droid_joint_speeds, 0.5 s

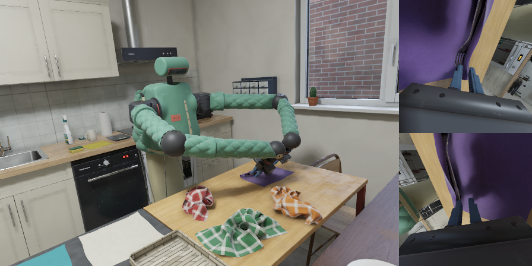R joints 82 15 -99 85 -60 93 -22, 664 103 160, -64 0 -76, 76 0 -64, 16. L joints 86 49 -105 101 115 -99 -39, 643 275 165, -65 0 -76, -76 0 65, 16. Torso joints 692. Base. Camera 1498 -898 707, -77 60 -23, 63 78 -8

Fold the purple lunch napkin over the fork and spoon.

[0.00, -0.03, 0.00, -0.08, 0.00, 0.04, -0.05, 0.83, 0.01, -0.05, -0.03, -0.10, 0.01, -0.01, -0.06, 0.83, -0.002, 0.000, 0.000, 0.000]
